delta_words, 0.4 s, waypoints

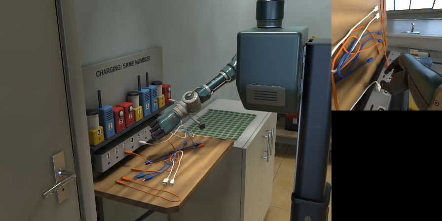R -69 539 1367, -72 66 23, -32 -2 -95, 9, tips 15 30 124, 15 64 125, 7 44 74, -10 40 66, -22 39 60. Base. Camera 625, -1 29 96, 100 3 0

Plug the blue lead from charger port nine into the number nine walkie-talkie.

R right 21 down 10 near 42 ccw 24 tipleft 3 open 1t500499501i500501501m500500500r500500500l500500500 B500500500
